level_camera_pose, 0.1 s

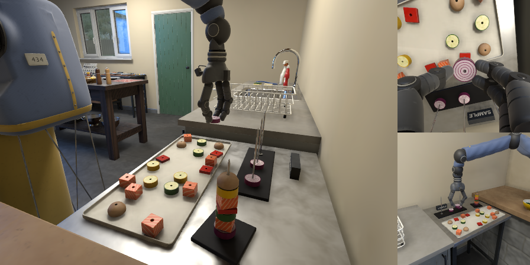R 56 185 694, -1 100 0, 66 0 75, 34, tips 0 -29 176, 15 29 178, -15 26 178. Camera 340, 0 34 94, 100 -1 0
R514546423499600500566500575034t500500500i500500500m500500500

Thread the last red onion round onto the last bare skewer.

R527541422500600500559500581019t500505499i500495499m500498500
